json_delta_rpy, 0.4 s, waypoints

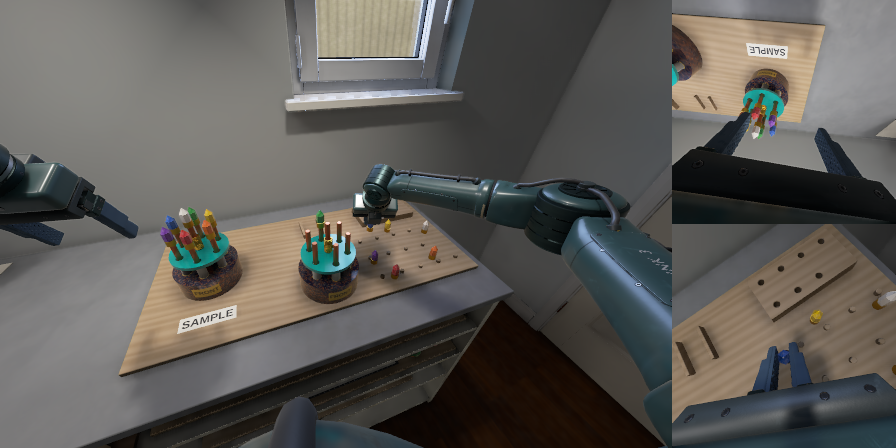R 661 -192 94, 52 -11 -85, -20 -98 0, 15. L 428 306 285, 45 2 -89, -3 100 0, 90. Base. Head -8 36. Camera 116 -12 496, 80 -11 -59, -14 -99 0

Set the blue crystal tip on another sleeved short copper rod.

{"right": {"position": {"x": -73.0, "y": 90.8, "z": 110.1}, "rotation": {"roll": -0.2, "pitch": 0.2, "yaw": 13.8}, "grip": 0.09}, "left": {"position": {"x": -0.2, "y": 0.1, "z": 0.0}}, "base": {"forward": 0.1, "left": 0.2, "turn_left": 0.0}, "head": {"pan": -0.1, "tilt": 0.0}}
